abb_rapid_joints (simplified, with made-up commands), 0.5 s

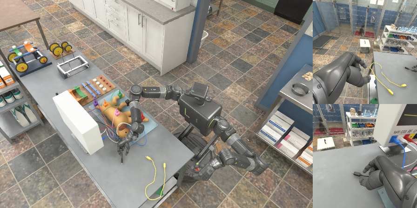R joints 113 37 -103 95 -127 66 -61, 673 -142 50, 32 39 -87, 78 -63 0, 10, tips 15 29 124, 15 65 126, 7 44 74, -10 40 66, -21 39 59. L joints 110 79 -61 114 92 -71 72, 500 300 253, 24 -63 -74, -94 -34 -1, 15, tips 15 -26 124, 15 -68 126, 6 -43 74, -10 -40 66, -21 -39 59. Torso joints 151. Base. Camera 1034 494 1446, -47 -45 -76, -73 68 5
T_ROB_R: MoveAbsJ [113.2,36.8,-102.6,95.4,-126.6,65.8,-60.9], v10, fine, tool0;
T_ROB_R: g_MoveTo 9.9;
T_ROB_R: Set_thumb [14.8,29.4,124.4];
T_ROB_R: Set_index [15.1,64.8,125.7];
T_ROB_R: Set_middle [6.5,43.8,74.1];
T_ROB_R: Set_ring [-9.6,40.3,65.9];
T_ROB_R: Set_little [-21.4,38.9,59.3];
T_ROB_L: MoveAbsJ [110.2,79.4,-60.5,113.6,92.4,-71.2,72.5], v10, fine, tool0;
T_ROB_L: g_MoveTo 14.7;
T_ROB_L: Set_thumb [14.7,-25.8,124.3];
T_ROB_L: Set_index [15.3,-67.8,125.8];
T_ROB_L: Set_middle [6.2,-43.3,74.0];
T_ROB_L: Set_ring [-9.8,-40.4,65.7];
T_ROB_L: Set_little [-21.4,-39.3,59.3];
Set_torso [151.3];
Set_base [0.0,0.0,0.0];

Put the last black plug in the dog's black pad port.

T_ROB_R: MoveAbsJ [110.0,34.7,-102.4,90.6,-129.2,61.2,-60.0], v60, fine, tool0;
T_ROB_R: Set_thumb [14.9,29.3,124.4];
T_ROB_R: Set_index [14.9,64.5,125.7];
T_ROB_R: Set_middle [5.7,43.6,73.8];
T_ROB_R: Set_ring [-9.6,40.3,66.0];
T_ROB_R: Set_little [-21.4,39.3,59.0];
T_ROB_L: MoveAbsJ [110.2,79.4,-60.6,113.5,92.4,-71.1,72.4], v10, fine, tool0;
T_ROB_L: g_MoveTo 15.1;
T_ROB_L: Set_thumb [15.0,-26.1,124.5];
T_ROB_L: Set_index [15.2,-66.9,125.3];
T_ROB_L: Set_middle [5.8,-43.8,73.4];
T_ROB_L: Set_ring [-9.8,-40.5,65.7];
T_ROB_L: Set_little [-21.2,-39.3,59.4];
Set_base [0.1,0.0,0.0];
